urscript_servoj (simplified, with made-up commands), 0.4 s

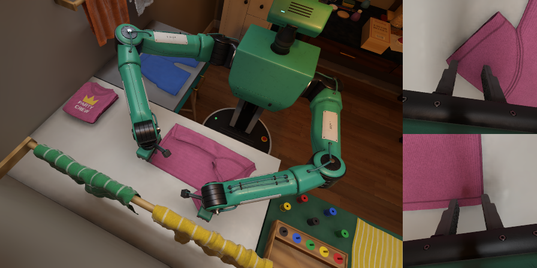R joints 113 50 -121 99 -78 75 -48, 605 -313 818, 0 0 -100, 100 2 0, 34. L joints 95 7 -100 63 99 -85 -35, 701 -8 817, -1 0 -100, -100 0 1, 36. Torso joints 466. Base. Camera 871 -35 1664, -48 -14 -87, -42 90 9
right: servoj([1.9651, 0.8647, -2.1122, 1.7215, -1.3573, 1.3047, -0.8305])
right: rq_move(176)
left: servoj([1.6649, 0.1284, -1.7373, 1.0961, 1.7256, -1.4819, -0.6191])
left: rq_move(171)
set_torso([0.466])
set_base([0.000, 0.000, 0.0000])

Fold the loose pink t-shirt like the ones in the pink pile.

right: servoj([1.9547, 0.8605, -2.1159, 1.7148, -1.3606, 1.2941, -0.7805])
left: servoj([1.6531, 0.1267, -1.7369, 1.0905, 1.7138, -1.4693, -0.6654])
